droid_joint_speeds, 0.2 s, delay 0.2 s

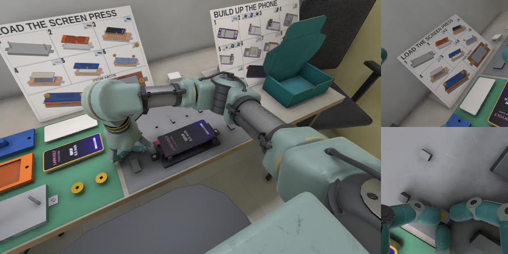R joints 72 16 -76 109 112 -130 -48, 466 -17 803, 18 0 -98, -98 -1 -18, 15, tips 0 -13 130, 16 7 132, -16 6 132. L joints 21 83 -20 126 -74 11 -116, 503 277 1045, 75 -66 -6, -66 -75 -1, 142, tips 0 82 147, 71 -41 147, -71 -41 147. Torso joints 254. Base. Head -27 49. Camera 94 -33 1287, 58 -30 -76, -45 -89 0

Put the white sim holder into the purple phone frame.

[0.01, 0.00, 0.00, 0.00, 0.02, 0.00, 0.00, 1.00, 0.000, 0.000, 0.000, 0.000, 0.000, 0.000, 0.000, 0.000, 0.000, 0.01, 0.00, -0.01, 0.00, -0.01, 0.00, 0.01, 0.00, 0.000, 0.000, 0.000, 0.000, 0.000, 0.000, 0.000, 0.000, 0.000, 0.000, 0.000, 0.000, 0.00, 0.00, 0.00]
